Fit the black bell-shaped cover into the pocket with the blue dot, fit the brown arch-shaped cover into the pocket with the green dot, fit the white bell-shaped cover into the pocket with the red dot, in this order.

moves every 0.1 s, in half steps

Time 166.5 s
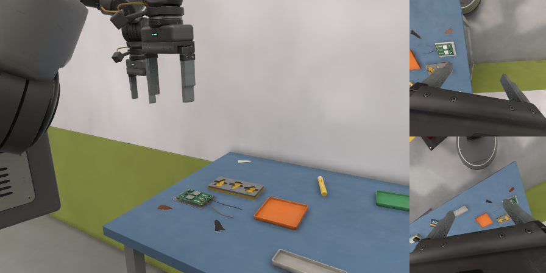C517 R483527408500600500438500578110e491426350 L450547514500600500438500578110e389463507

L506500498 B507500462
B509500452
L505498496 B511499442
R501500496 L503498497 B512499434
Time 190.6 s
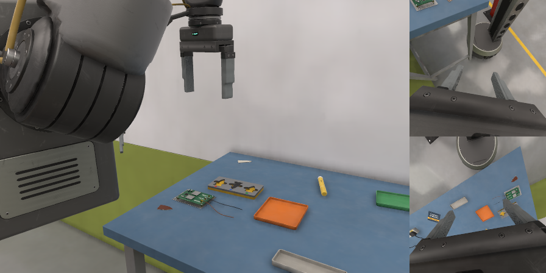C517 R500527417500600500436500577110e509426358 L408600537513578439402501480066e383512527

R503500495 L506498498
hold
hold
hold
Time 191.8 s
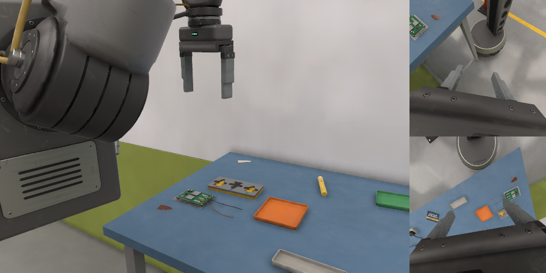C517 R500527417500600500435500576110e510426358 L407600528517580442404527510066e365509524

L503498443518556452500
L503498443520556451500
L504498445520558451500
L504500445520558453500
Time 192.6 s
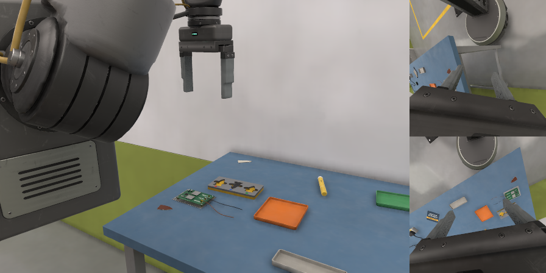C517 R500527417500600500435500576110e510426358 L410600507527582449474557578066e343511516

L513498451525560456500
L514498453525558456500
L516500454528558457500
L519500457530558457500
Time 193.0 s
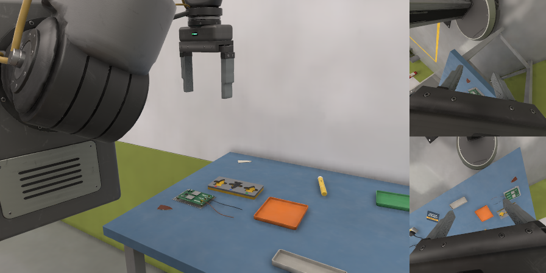C517 R500527417500600500435500576110e510426358 L413600497532582453525541588066e339512513

L522500459530558459500
L524498460531558460500
L525498462533558460500
L528500465533558460500
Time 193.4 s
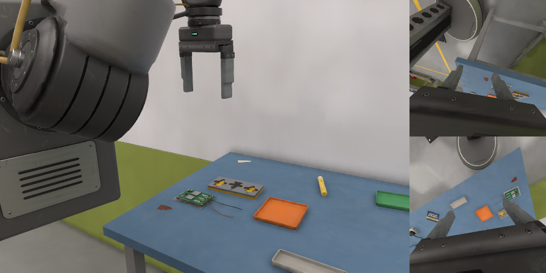C517 R500527417500600500435500576110e510426358 L418600489536583457566509574066e338512513

L530500467533558462500
L533500468536560463500
L535498470536558463500
L538498471536558465500
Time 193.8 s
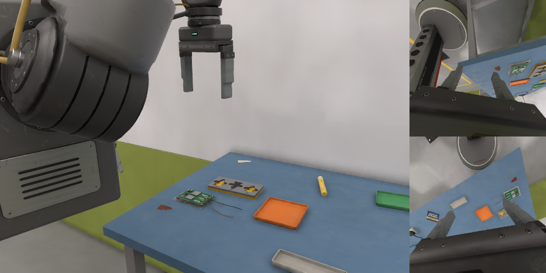C517 R500527417500600500435500576110e510426358 L424600483541583461588475539066e341513515

L540498472536558465500
L543500476538560465500
L544500478539558467500
L546500479541558468500
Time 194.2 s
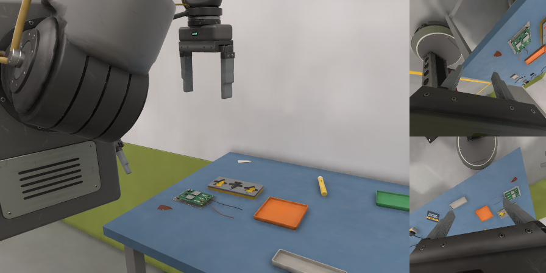C517 R500527417500600500435500576110e510426358 L433600478545582465586449492066e348515518

L549498480541558468500e551504519
L551498482542558470500
L552498484543558469500
L554500485544558471500
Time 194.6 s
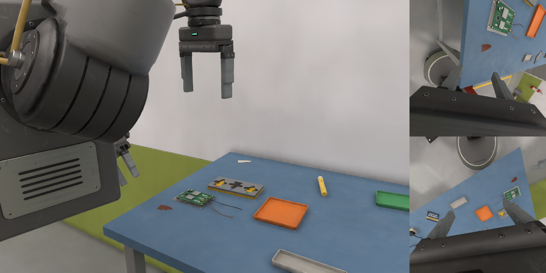C517 R500527417500600500435500576110e509426358 L443600474549582470561443445066e359516522

L554502485544558471500
L556506487545558473500
L557510489545556473500
L557516489547556475500e562522508
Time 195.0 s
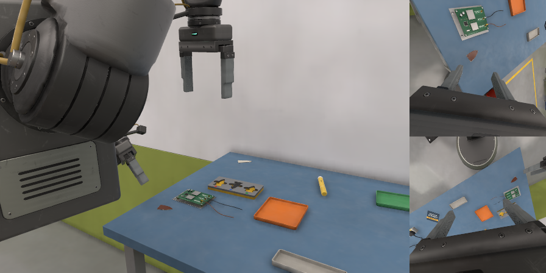C517 R500527417500600500435500576110e509426358 L454601472553581475522458412066e371520525

L557518489547556475500e565522503
L553522490544552478500
L550522493540546481500
L538520494531536485500
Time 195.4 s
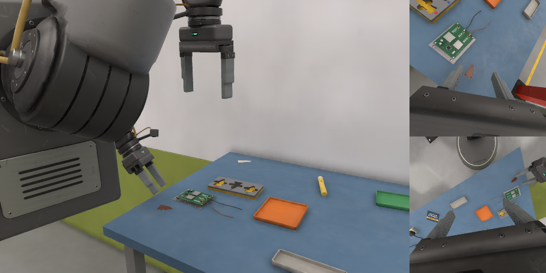C517 R500527417500600500435500576110e510426358 L465606470557579480483487402066e383524525

L528516495524528489500
L516514498515516494500
L508508498
L502504499502502499500
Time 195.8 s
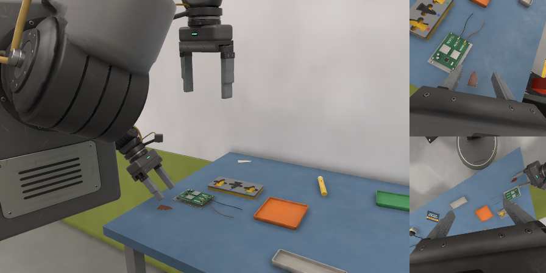C517 R500527417500600500435500576110e510426358 L469608469558579481470500405066e387527525

hold
hold
hold
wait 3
L496514501500500500488
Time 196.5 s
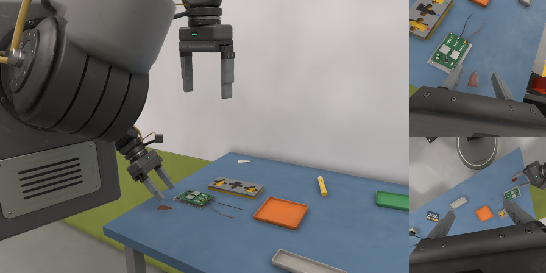C517 R500527417500600500435500576110e510426358 L469609469558579481469500405066e387528525

L495528504500500500471
L493540506
L491544507499502498500
L493536504
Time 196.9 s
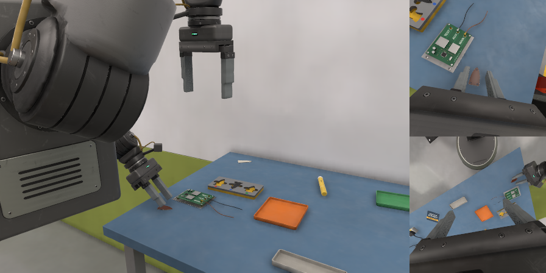C517 R500527417500600500435500576110e510426358 L468617470559579480468500405037e385532524

L497524503
L500516500
L502514499
L501510498
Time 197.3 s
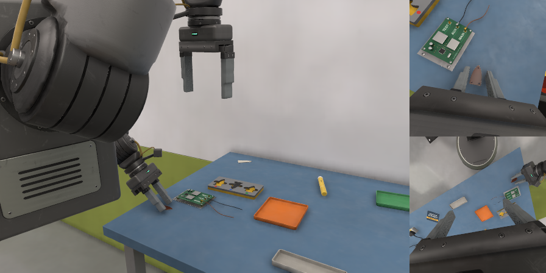C517 R500527417500600500435500576110e510426358 L468620470559578480468500405037e385535523

Le506498500
hold
L500504500
hold
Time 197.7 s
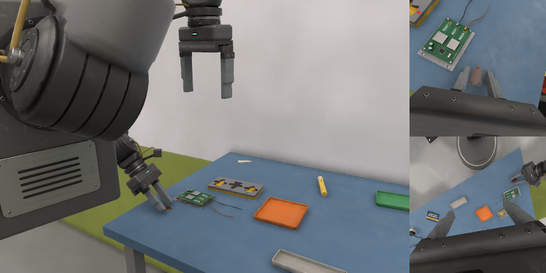C517 R500527417500600500435500576110e510426358 L467620470559578480468500405037e385535523

L500504500501500502485
hold
hold
L500504500500500500500
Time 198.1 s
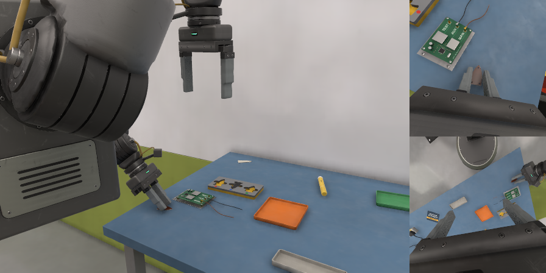C517 R500527417500600500435500576110e510426358 L467620470559579480468500405024e385535523

hold
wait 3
L502492499
L502476499
L502454499
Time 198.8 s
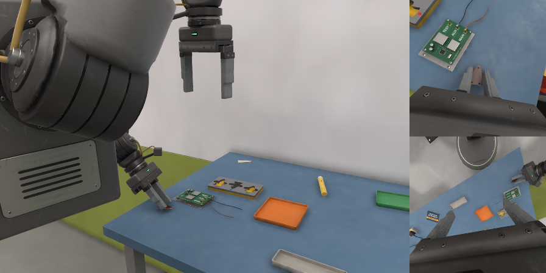C517 R500527417500600500435500576110e510426358 L468618470559579480468500405024e385534523

L500440500
L499432498
L500434500
L500446500
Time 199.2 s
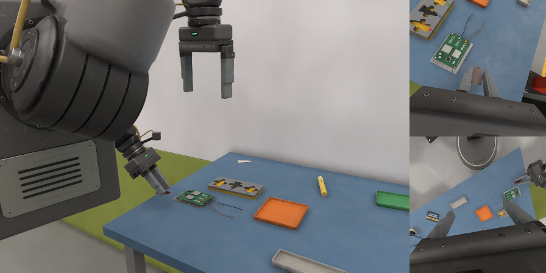C517 R500527417500600500435500576110e510426358 L468605470559578481468500405024e384526525

L500462500e505466505
L500480500
hold
hold
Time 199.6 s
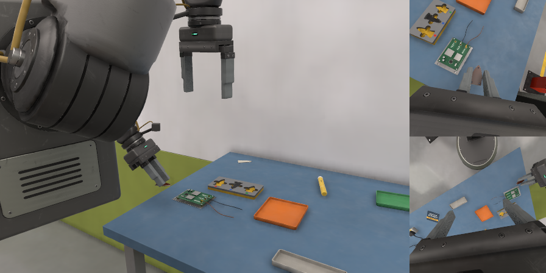C517 R500527417500600500435500576110e510426358 L468600470559579480468500405024e385521526

hold
B500500492
B500500477
L503498497 B500500461
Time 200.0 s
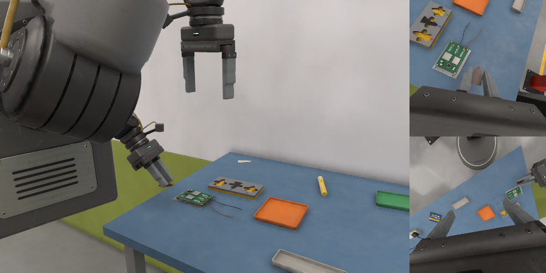C517 R502527413500600500439500579110e509426355 L472600468558578478464500407024e389521527

R505500495 B500500448
B500500438
L501500498 B500500432
R499500498 B500500432
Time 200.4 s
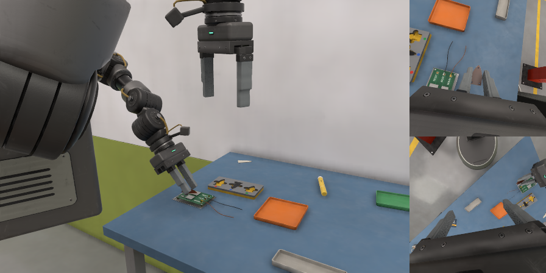C517 R509527395500600500455500589110e505426338 L490600455552579467447500415024e418521529

B500500436
B500500443
B500500453
B500500467
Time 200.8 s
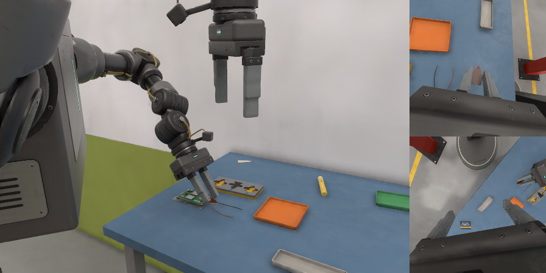C517 R512527380500600500470500596110e498426323 L503600442546579459434500425024e446521526

R499500502 B500500483
R497500505 L497500505
L497500505
hold
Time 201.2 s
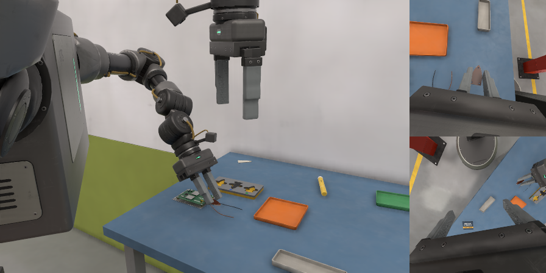C517 R511527379500600500472500596110e496426321 L503600441546579458433500426024e450521525

hold
hold
L505500503501494502500
L508500514502488506500
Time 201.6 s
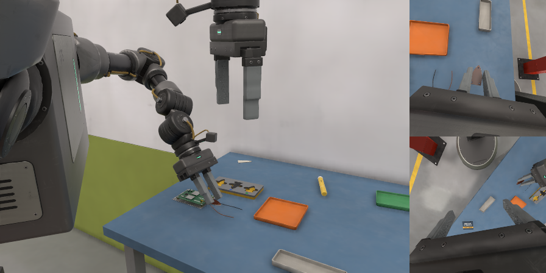C517 R512527378500600500472500596110e496426321 L504600441546579460434499424024e450521525

L516500527503476510500
L525502539504464514500
L535502551505450517500
L542502563507438519500
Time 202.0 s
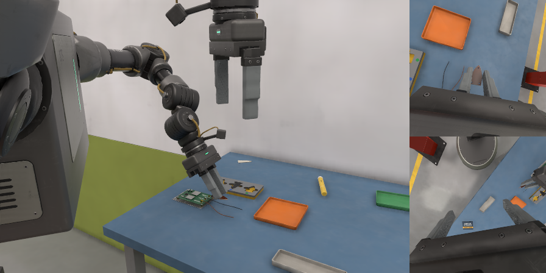C517 R511527379500600500472500596110e496426321 L509601450547585474458496409024e455517523

L546500568507430519500e568450467
L547500574508426514500e572450460
L548500576509424510500e572454451
L545500575510424506500
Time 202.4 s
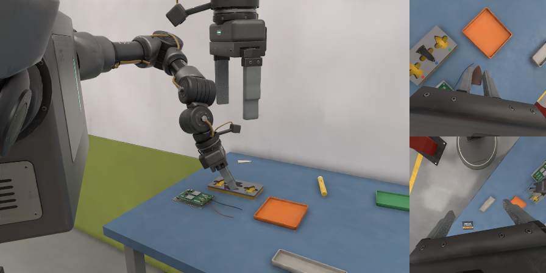C517 R511527379500600500472500596110e496426321 L518601465545589502508498400024e467508516

L548498576511424501500
L547500574512426497500
L545506575512426492500
L543514573511426489500
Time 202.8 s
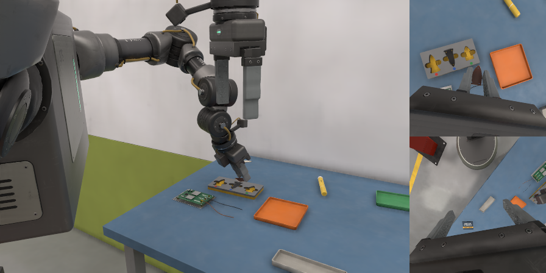C517 R511527378500600500472500596110e496426321 L528602480539587530556503417024e479505507

L539522568513432486500
L535526561512440484500
L528530548510452485500e536532457
L520530536509466487500
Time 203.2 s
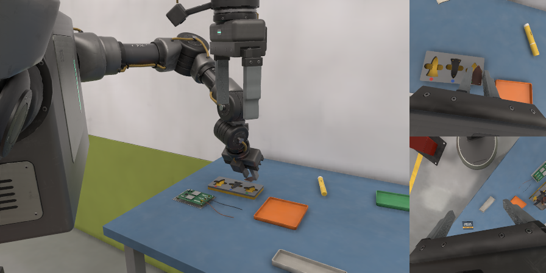C517 R512527379500600500472500596110e496426321 L534607491532581549583501444024e488511498

L512530520506480492500
L505526509503490497500
L501520502
L500514500
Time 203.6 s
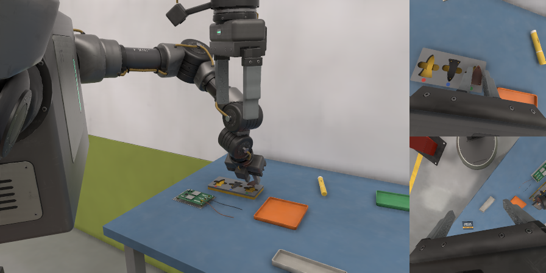C517 R511527379500600500472500596110e496426321 L535612493531579553587500450024e490515494

hold
hold
L500500500
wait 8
L497504503
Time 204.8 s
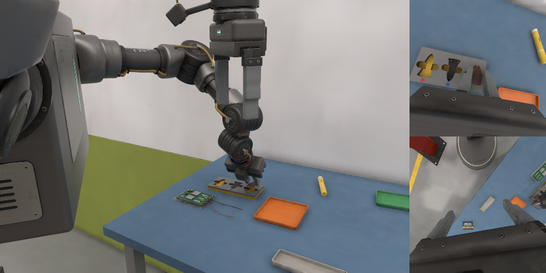C517 R511527379500600500472500596110e496426321 L535612493531579553587500450024e490516494

L495510505
L495516505
L495516505
L497512505
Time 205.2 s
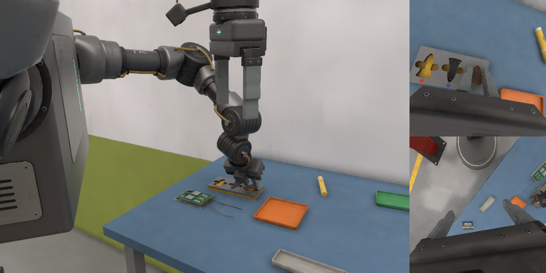C517 R511527379500600500472500596110e496426321 L535615494531579553587500450024e490518495

L499510502
L500508500
L499508498
hold
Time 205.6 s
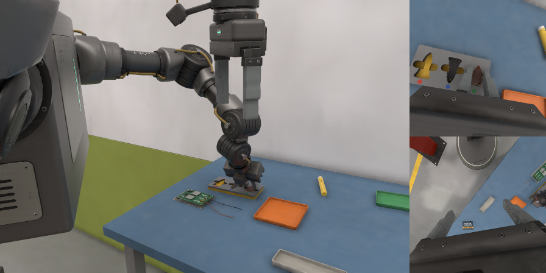C517 R511527379500600500472500596110e496426321 L534617494531579553587500450024e489519495

hold
L500500500
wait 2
L500500500500500500503
hold
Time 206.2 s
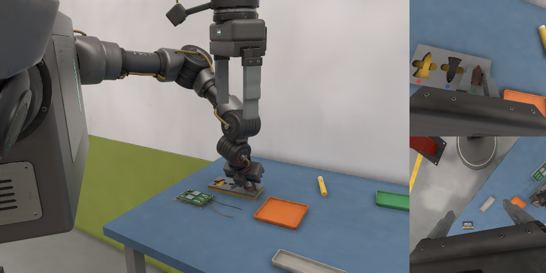C517 R511527379500600500472500596110e496426321 L534617494531579553587500450027e489520495

L500494500
L498484501
L500474500
L500472500
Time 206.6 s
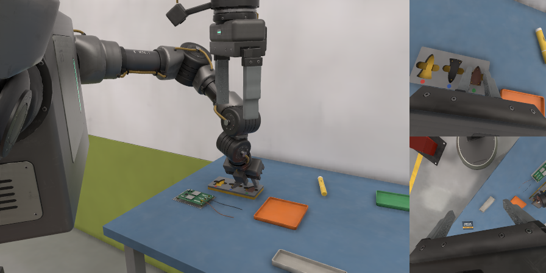C517 R511527379500600500472500596110e496426321 L534614494531579553587500450027e489518495

L500478500
hold
hold
L500500500
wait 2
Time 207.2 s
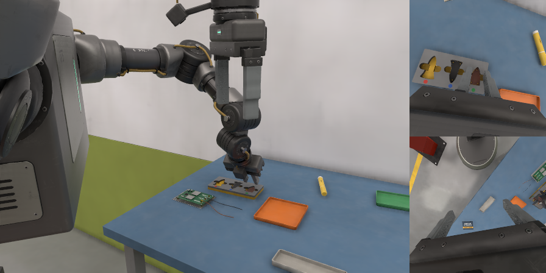C517 R512527379500600500472500596110e496426321 L534612494531579553587500450027e489516496

L499494498
L500488500
L500478500
L499472504500502500500
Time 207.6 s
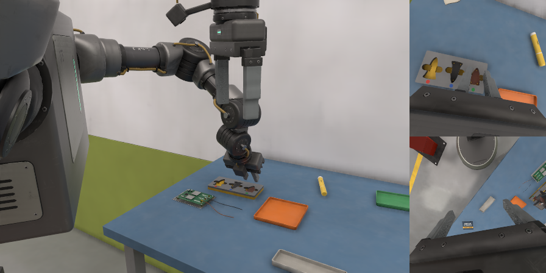C517 R512527379500600500472500596110e496426321 L534609494531579553586500450027e489514496

L500468515498508501500
L501466533499514502539e469462540
L503468557497524505500e442464568
Re500500500 L505472579495534505500e402480595
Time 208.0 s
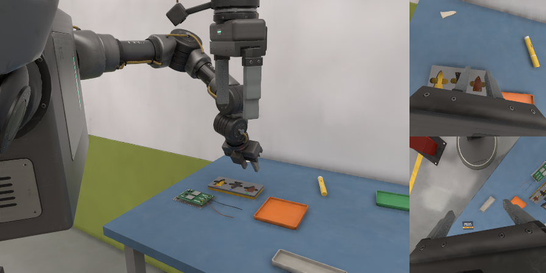C517 R512527378500600500472500596110e497426321 L535602502535580548580501439041e482508504

L506482604493546504500
L506492621493554504500
Re498498499 L506496629496558501500e363514583
L506506629498560499500
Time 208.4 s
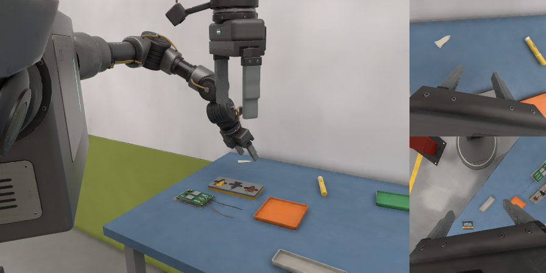C517 R511527379500600500472500596110e496426321 L536601526547583530553501415066e457508523

L506514629499560496500
L508518628500560494500
L508520620502556491500e477542508
L505520609501550489500
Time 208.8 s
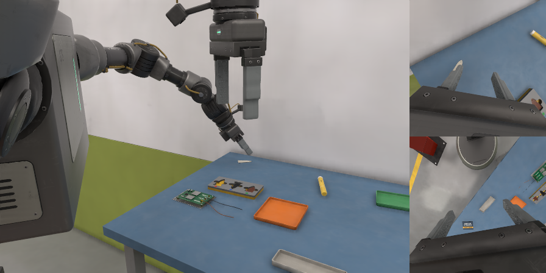C517 R511527379500600500472500596110e496426321 L537605550557581509516500401066e446514527

L502520584502538491500
L502516562502528493500
L501512533503516495500
L500508515501508498500
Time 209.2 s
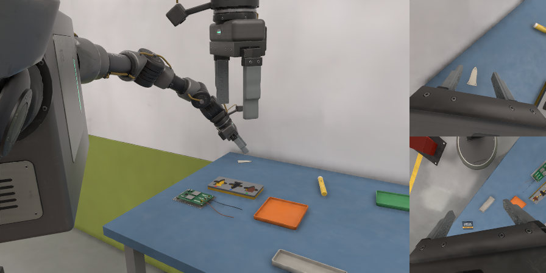C517 R512527379500600500472500596110e496426321 L537608561561579500499500400066e450522525

L499504504
hold
hold
L500500500
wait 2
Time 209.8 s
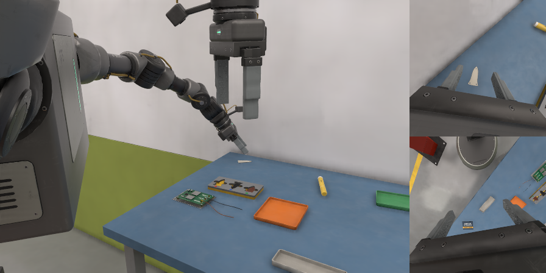C517 R511527379500600500472500596110e496426321 L537608561561579499498500400066e450523525

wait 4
L501498498
hold
hold
L500500500
hold
hold
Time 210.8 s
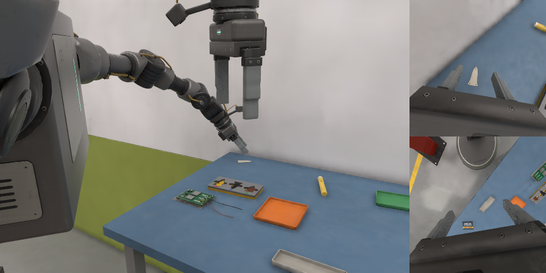C517 R511527379500600500472500596110e496426321 L537608561561579499498500400066e451523525

L500514500500500500485
L501528502500500500466
L501542502
L501546502499502498500
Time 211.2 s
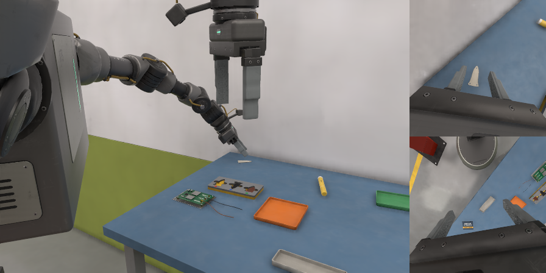C517 R511527378500600500472500596110e496426321 L537613562561579499498500400043e453527523

L502540501
L501526502500500500500
L499516498
L499512498
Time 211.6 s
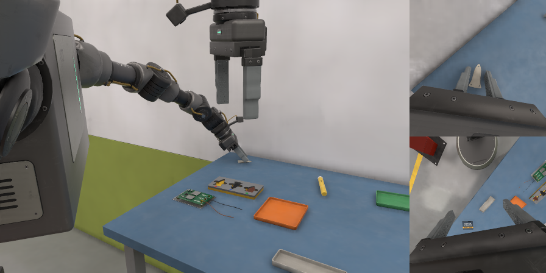C517 R512527379500600500472500596110e496426321 L538619562562579498498500400032e455533520

L500510500
hold
hold
hold
L500504500500500500485
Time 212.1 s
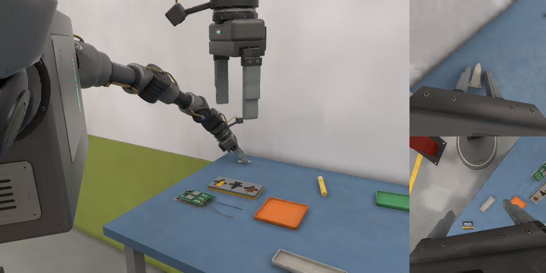C517 R511527378500600500472500596110e496426321 L538620562562578499498500400032e455534520

hold
hold
hold
hold
L502504499501500502497
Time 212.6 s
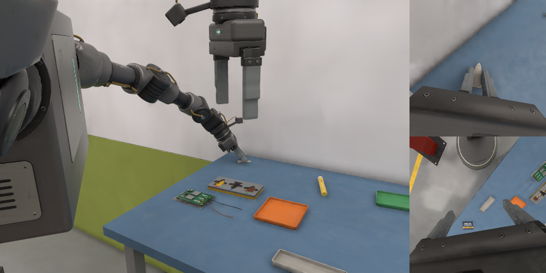C517 R511527378500600500472500596110e496426321 L537620562562578499498500400019e455534520

hold
hold
L502498499
L502492499
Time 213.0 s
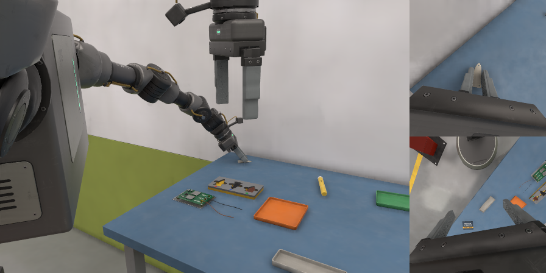C517 R511527378500600500472500596110e496426321 L538620562562579499498500400019e455534520

L502484499
L500476500
L498470499
L499466498
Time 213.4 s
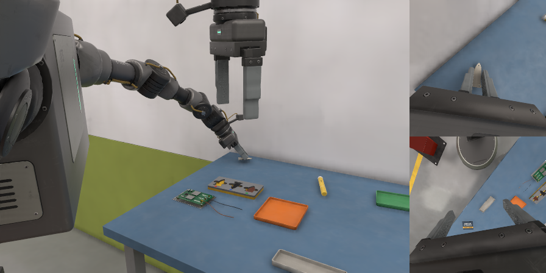C517 R511527379500600500472500596110e496426321 L538616562562579499498500400019e454530522

L502464491501496502500
L502464485501490504500
L504464478503488503500
L505466474503486503500
